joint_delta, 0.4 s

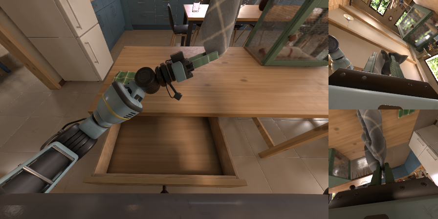R joints 166 11 -72 35 83 -101 29, 632 -166 1329, 61 13 -78, -3 99 15, 10. L joints 87 10 -52 92 126 -19 -47, 558 -139 1028, 17 -93 33, 94 5 -34, 37. Torso joints 296. Base. Head 0 52. Camera 223 0 1189, 62 0 -79, 0 -100 0

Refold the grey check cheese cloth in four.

R500500500500500500500495 L498495501498498504498492
